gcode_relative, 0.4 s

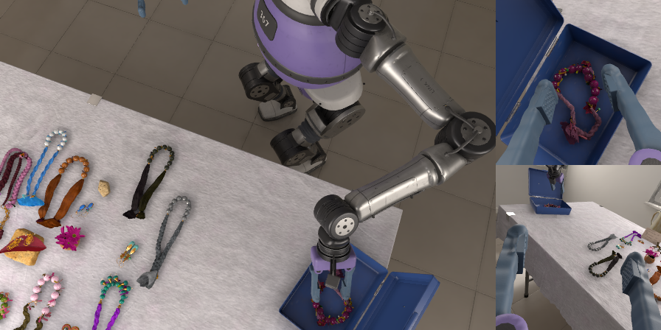R 435 -63 1017, 3 100 -7, 100 -3 0, 100. L 338 746 890, 20 60 -77, 95 -31 0, 50. Camera 532 736 1825, -14 -34 -93, -92 39 0

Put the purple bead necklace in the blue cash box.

T2 G91 G1 X-9.3 Y-29.2 Z45.4 A0.0 B-0.2 C0.0 S91.1
